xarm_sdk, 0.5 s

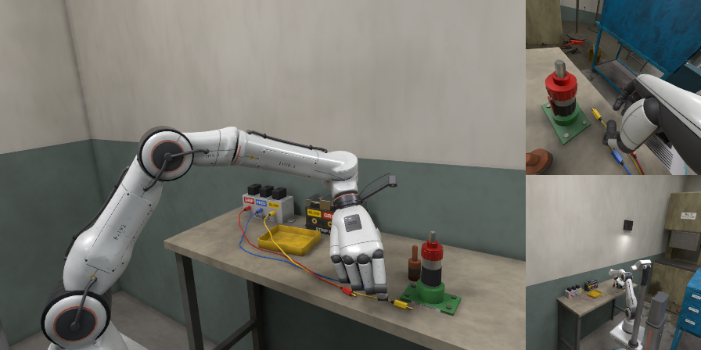R 487 -466 895, 10 -23 -97, -91 -42 0, 14, tips 24 42 155, 25 92 157, 9 62 105, -14 57 94, -30 56 84. Base. Camera -213 -705 1355, 77 59 -24, 59 -80 -8
arm.set_servo_cartesian([486.6, -465.5, 894.9, 179.8, -14.5, -65.1])
arm.set_gripper_position(88)
arm.move_thumb(24.0, 41.6, 154.6)
arm.move_index(24.7, 92.2, 156.5)
arm.move_middle(8.7, 61.9, 105.0)
arm.move_ring(-13.8, 57.0, 93.6)
arm.move_little(-29.8, 55.8, 84.5)
base.move(0.0, 0.0, 0.0)

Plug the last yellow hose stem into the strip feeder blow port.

arm.set_servo_cartesian([501.1, -496.0, 866.5, 180.0, -14.5, -64.7])
arm.set_gripper_position(90)
arm.move_thumb(23.9, 41.9, 154.6)
arm.move_index(24.6, 92.2, 156.4)
arm.move_middle(8.7, 62.0, 105.3)
arm.move_little(-30.0, 55.8, 84.3)
